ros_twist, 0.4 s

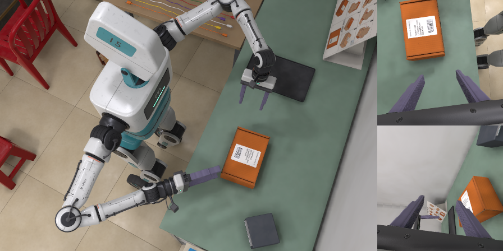R 464 -165 1079, 72 69 -10, -9 -5 -99, 80. L 480 186 1041, 2 -26 -97, -100 -6 0, 80. Base. Camera 568 -503 2422, -19 33 -93, 91 42 -4

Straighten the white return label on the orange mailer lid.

finished: true
